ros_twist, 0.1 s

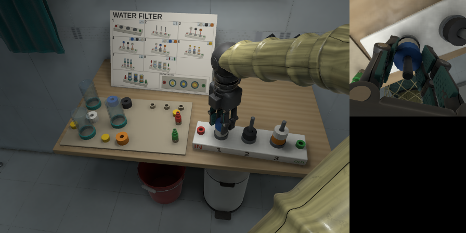R 737 -216 96, 0 0 -100, -53 -85 0, 39. Base. Camera 159 -322 722, 63 29 -72, 36 -93 -6

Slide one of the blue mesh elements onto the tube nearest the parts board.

twist: {linear: {x: 0.001, y: -0.003, z: 0.003}, angular: {x: 0.00, y: 0.00, z: 0.00}}
gripper: {position: 0.058}
cmd_vel: {linear: {x: 0.000, y: 0.000}, angular: {z: 0.00}}
